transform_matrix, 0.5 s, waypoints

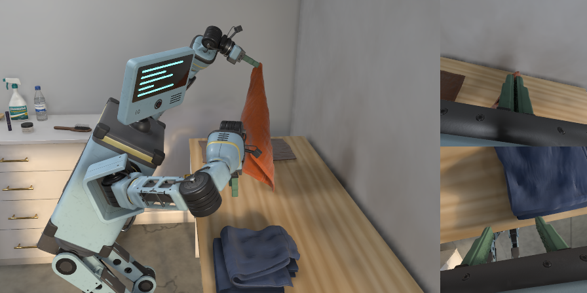R 443 -196 1062, 5 -1 -100, 0 -100 1, 69. L 582 225 1402, 86 1 -50, 1 -100 0, 3. Base. Camera 245 -1520 1772, 10 92 -38, 99 -11 1
right matrix: 0.999 -0.003 0.049 0.443 -0.002 -1.000 -0.012 -0.196 0.049 0.012 -0.999 1.062; gripper: 0.069
left matrix: 0.505 0.005 0.863 0.582 0.000 -1.000 0.006 0.225 0.863 -0.003 -0.505 1.402; gripper: 0.003
base: 0.000 0.000 0.000

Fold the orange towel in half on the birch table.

right gripper: 0.070
left matrix: 0.504 0.005 0.864 0.582 0.000 -1.000 0.006 0.225 0.864 -0.003 -0.504 1.402
